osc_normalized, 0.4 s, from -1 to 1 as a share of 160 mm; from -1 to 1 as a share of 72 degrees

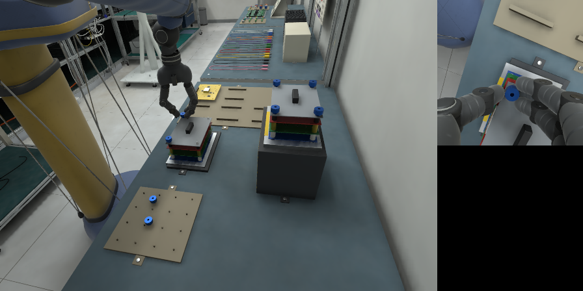R 480 -269 106, 0 0 -100, 100 1 0, 13, tips 0 -19 177, 15 17 177, -15 17 178. Base. Camera 570 -1029 538, 3 78 -62, 99 -10 -7

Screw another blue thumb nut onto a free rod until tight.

[0.003, -0.015, 0.013, 0.001, 0.000, 0.555, 0.80, 0.000, 0.000, 0.000, 0.000, 0.015, 0.007, 0.000, 0.008, 0.001, 0.000, 0.000, 0.000]
